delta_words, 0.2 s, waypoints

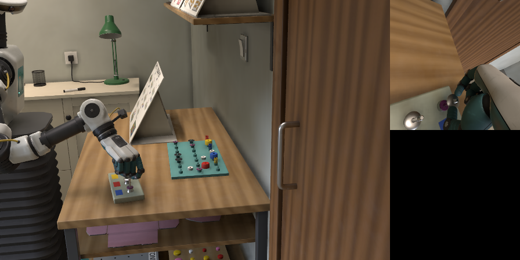R -212 534 1213, -1 100 0, 83 0 -55, 10, tips 18 28 107, 18 63 108, 7 44 65, -10 42 58, -22 41 52. Base. Camera 594, -1 30 95, 100 3 0

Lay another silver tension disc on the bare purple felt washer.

R left 1 down 20 near 1 tipaway 0 close 10t499503498i501495498m500500500r499500501l501499500 B500500500
